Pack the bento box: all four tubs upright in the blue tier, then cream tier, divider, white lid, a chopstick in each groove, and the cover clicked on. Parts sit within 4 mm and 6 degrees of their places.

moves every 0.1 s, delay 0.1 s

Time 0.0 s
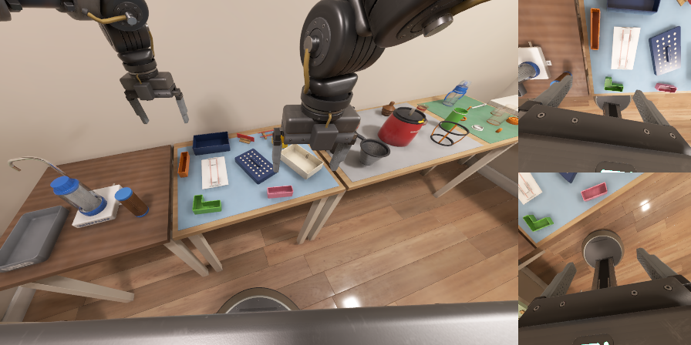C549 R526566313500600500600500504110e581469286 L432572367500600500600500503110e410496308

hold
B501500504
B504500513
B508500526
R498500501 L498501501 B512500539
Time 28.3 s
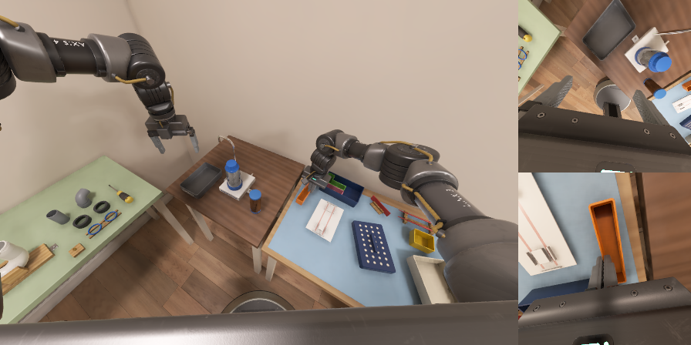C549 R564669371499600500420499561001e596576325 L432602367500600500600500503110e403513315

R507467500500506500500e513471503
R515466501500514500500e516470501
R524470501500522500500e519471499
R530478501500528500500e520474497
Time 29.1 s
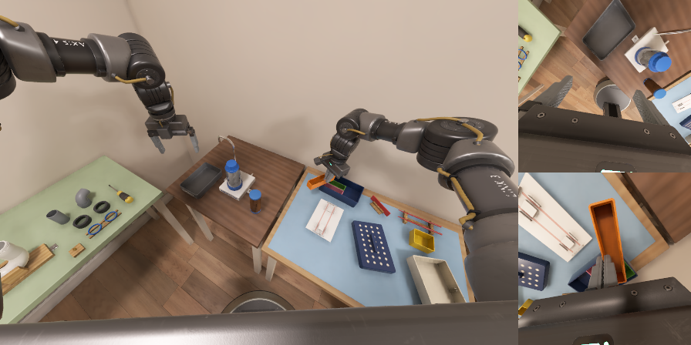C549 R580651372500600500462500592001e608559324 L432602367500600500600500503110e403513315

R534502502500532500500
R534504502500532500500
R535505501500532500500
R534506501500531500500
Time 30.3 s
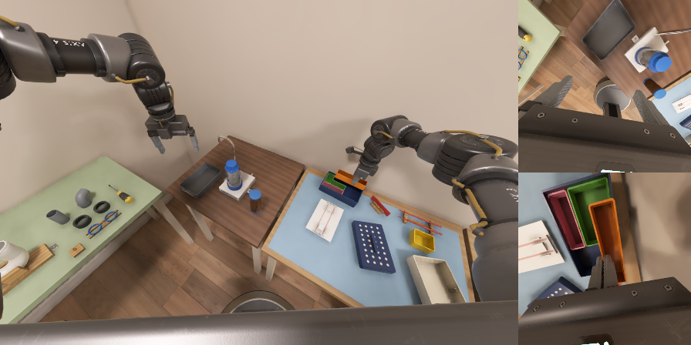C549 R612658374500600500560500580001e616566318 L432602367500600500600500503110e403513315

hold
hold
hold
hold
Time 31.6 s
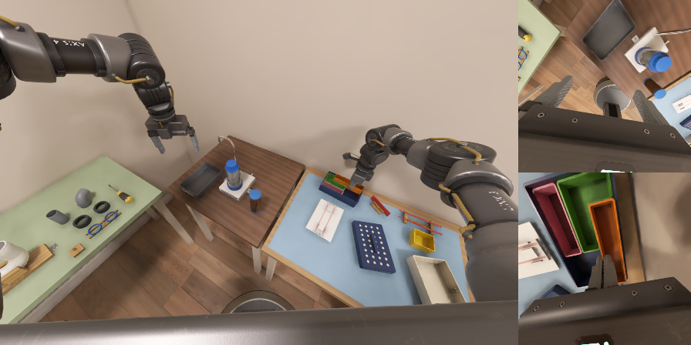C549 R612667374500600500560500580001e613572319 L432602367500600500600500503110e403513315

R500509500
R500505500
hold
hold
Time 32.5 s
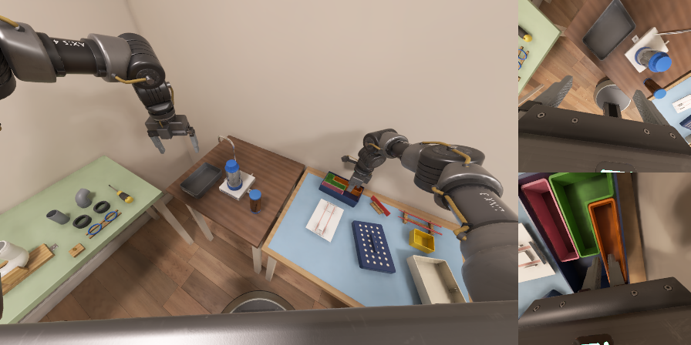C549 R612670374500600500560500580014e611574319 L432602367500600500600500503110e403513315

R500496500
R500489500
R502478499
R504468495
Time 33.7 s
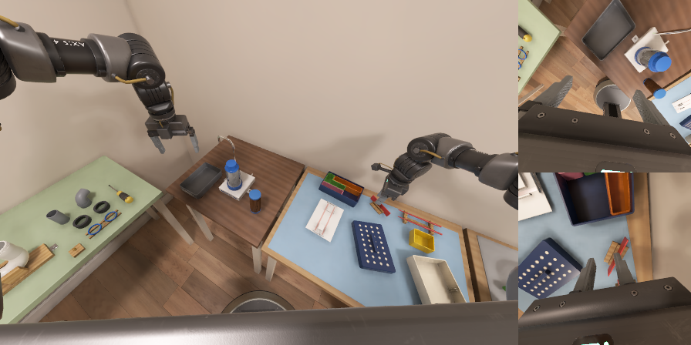C549 R635659346500600500557500582033e644563292 L432602367500600500600500503110e403513315

R536505456499498500500
R536505456499498500500
R536506456
R536505457500498500500
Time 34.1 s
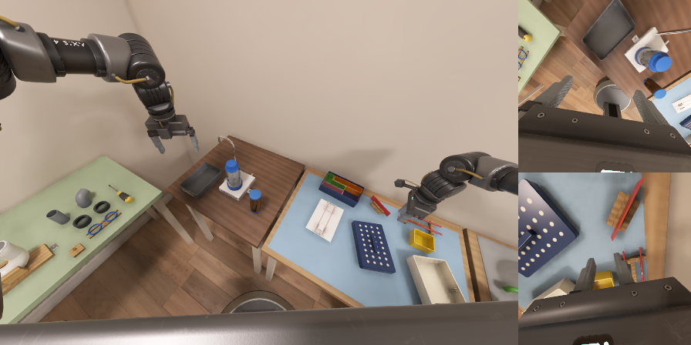C549 R650661328500600500555500584033e653562276 L432602367500600500600500503110e403513315

R533505460
R528504467500499500500
R521504475
R512503486
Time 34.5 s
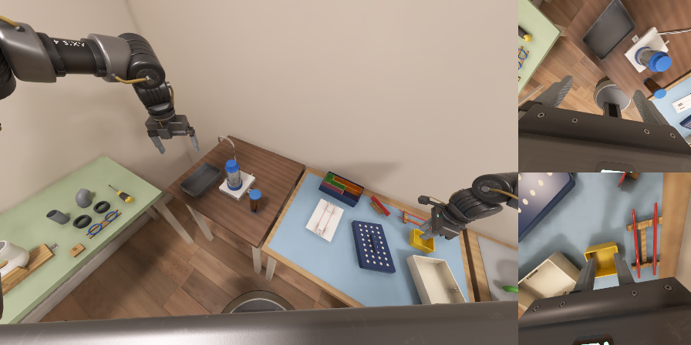C549 R661663314500600500553500585033e658560264 L432602367500600500600500503110e403513315

R505503493500499500500
hold
R500500500500500500500
hold
hold
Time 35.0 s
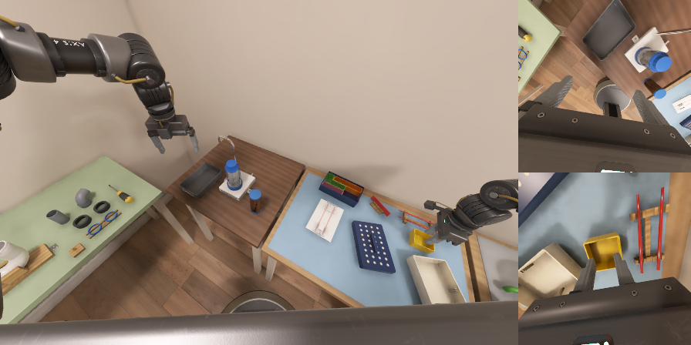C549 R663664312500600500553500585033e658560262 L432602367500600500600500503110e403513315

hold
R500506500
R500512500
R500515500
R500515500
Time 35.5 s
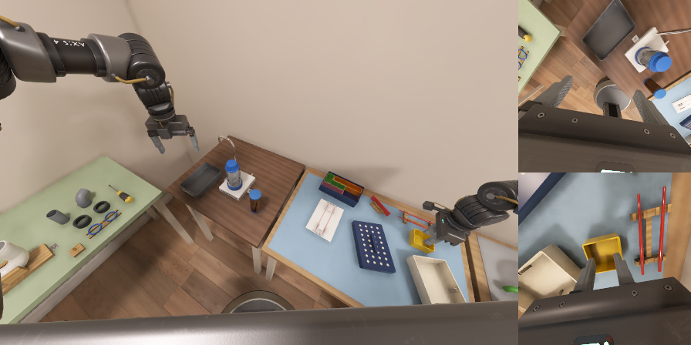C549 R663667313500600500553500585033e657561264 L432602367500600500600500503110e403513315

R500512499
R499508500501500500512e499500504
R499504500
hold
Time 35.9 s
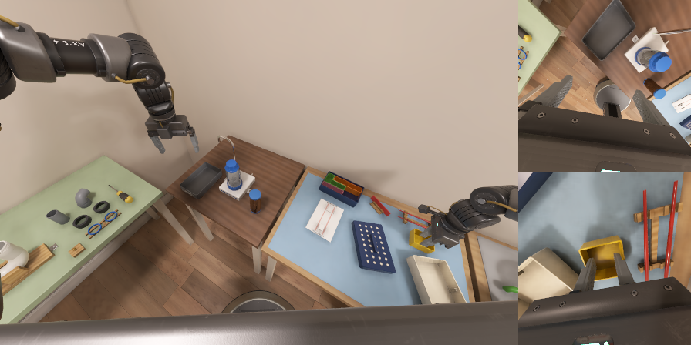C549 R663672313500600500553500585040e657562266 L432602367500600500600500503110e403513315

hold
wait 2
R500499500
R498493502
R493485507500501500500
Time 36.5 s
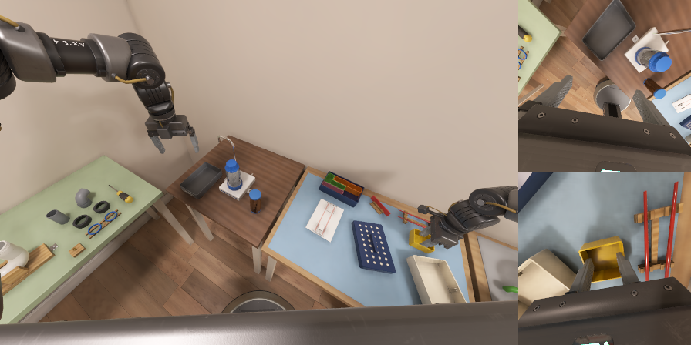C549 R663671313500600500553500585042e657562265 L432602367500600500600500503110e403513315

R483479516
R473476526500501500500
R467476533500501500500
R463478536499502500500
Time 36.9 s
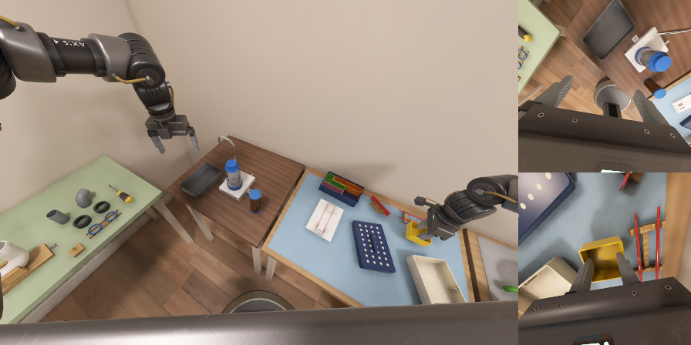C549 R655663320500600501554499584042e656560270 L432602367500600500600500503110e403513315

R462482537499502500500
R461486537500502500500
R462491537
R462494537500502500500
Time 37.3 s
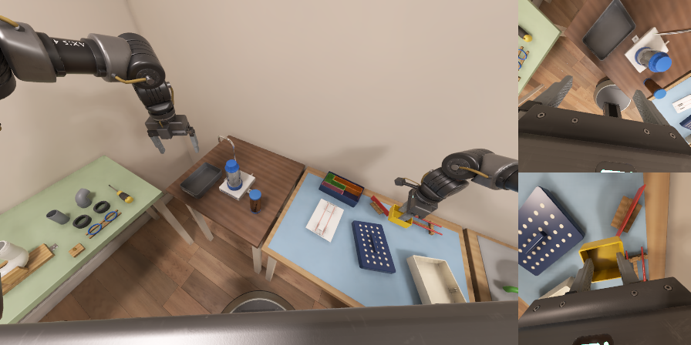C549 R639656336500600500556500583042e649561284 L432602367500600500600500503110e403513315

R462498537e475502538
R462500537500502500500e472502539
R463501537500502500500
R464503535500502500500
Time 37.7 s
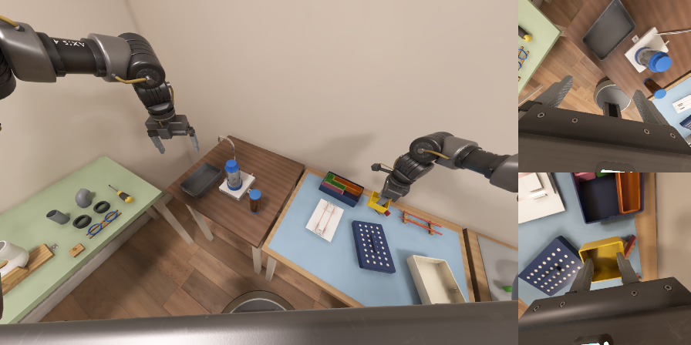C549 R623655351500600500559500581042e638562300 L432602367500600500600500503110e403513315

R468504531
R473505525501501500500
R483505516
R492505508
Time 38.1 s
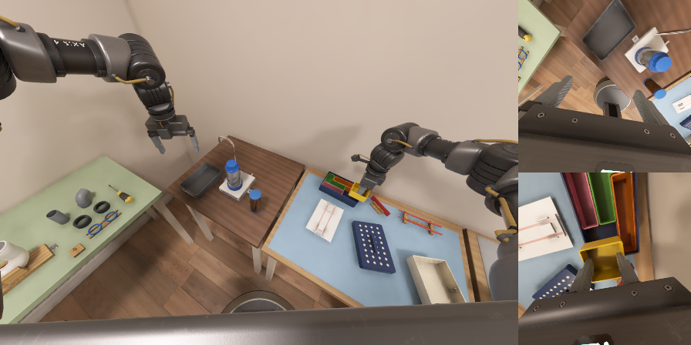C549 R611657363500600500560500580042e627565310 L432602367500600500600500503110e403513315

R498504503500500500500
R500503500
hold
hold
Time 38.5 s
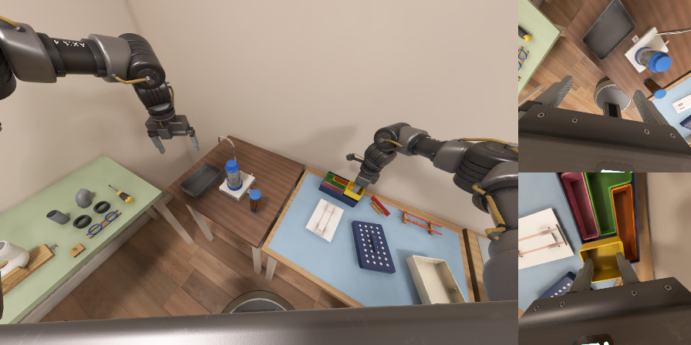C549 R610659364500600500560500580042e626566311 L432602367500600500600500503110e403513315

hold
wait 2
R500501500
R499504500
R499510500
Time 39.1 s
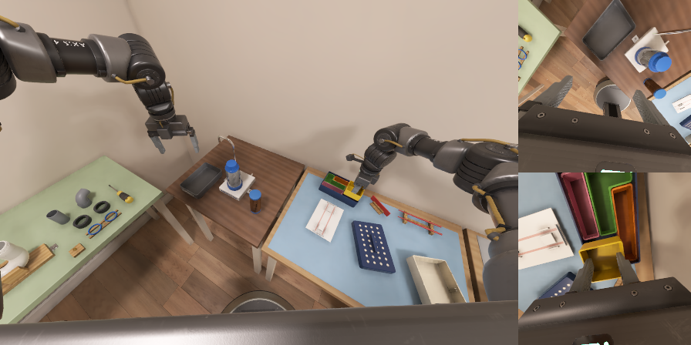C549 R610660365500600500560500580042e626566311 L432602367500600500600500503110e403513315

R499515500
R500518500
R500519500
R501517500
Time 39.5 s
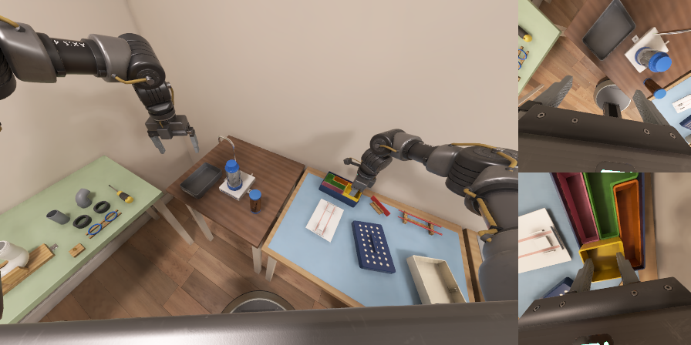C549 R610667365500600500560500580042e623570312 L432602367500600500600500503110e403513315

R500513499
R500508500
R500505500
hold
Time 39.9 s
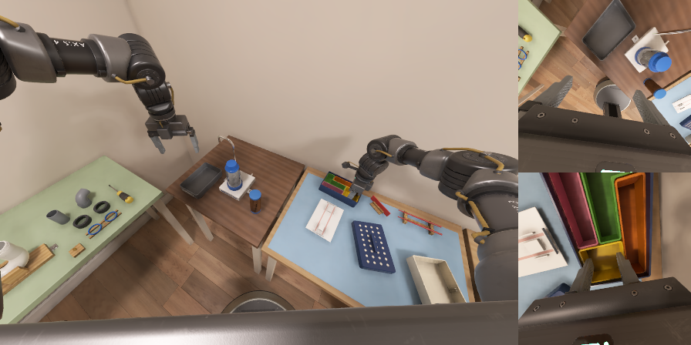C549 R610671365500600500560500580042e622573312 L432602367500600500600500503110e403513315

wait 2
R500500500500500500490
R500500500500500500490
R500500500500500500490
hold
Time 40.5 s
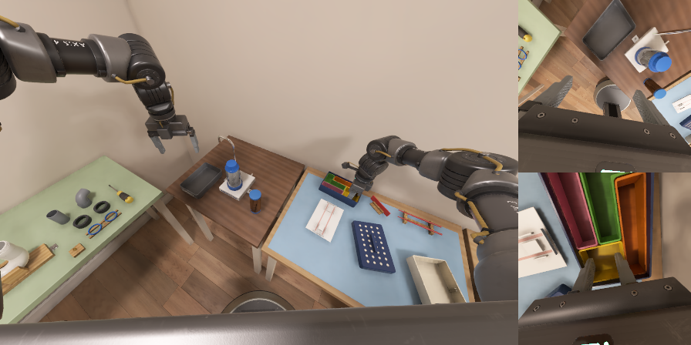C549 R610671365500600500560500580032e622573312 L432602367500600500600500503110e403513315

R500497500
R500491499
R500486500
R500484500
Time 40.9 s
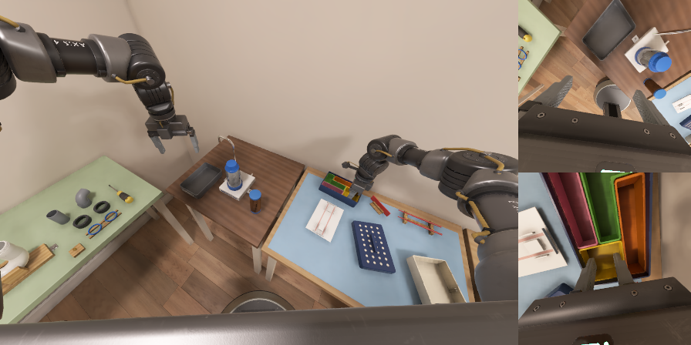C549 R610669364500600500560500580032e623571312 L432602367500600500600500503110e403513315

R500484498500501500500
R501485494500503500500
R505488484500506500500e518490487
R510491470500511500500
